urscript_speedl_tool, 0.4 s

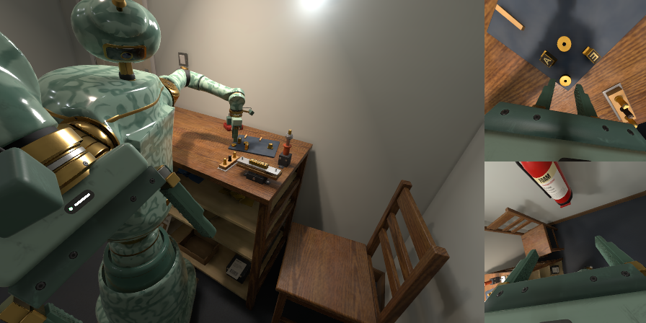R -59 205 122, 58 81 -6, -47 27 -84, 110. L -10 472 1056, -1 100 0, 18 0 -98, 38. Base. Camera 532, 3 50 86, 100 -6 0

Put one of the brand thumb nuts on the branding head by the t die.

speedl(in_tool([0.000, 0.000, 0.000, 0.00, 0.00, 0.00]), a=5) # right
rq_move(0) # right
speedl(in_tool([-0.003, 0.001, 0.064, 0.00, 0.00, 0.00]), a=5) # left
rq_move(168) # left
set_base([0.000, 0.000, 0.000])
